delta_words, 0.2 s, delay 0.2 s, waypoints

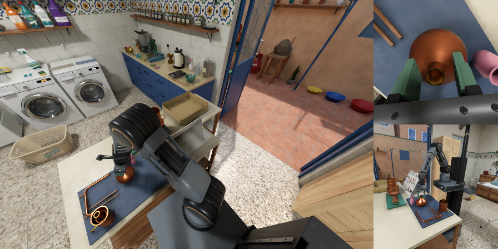R -372 685 309, -33 94 -8, -21 0 98, 46. Base. Camera 1613, 0 72 70, 100 0 0

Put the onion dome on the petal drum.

R right 0 tipaway 0 close 40 B500500500
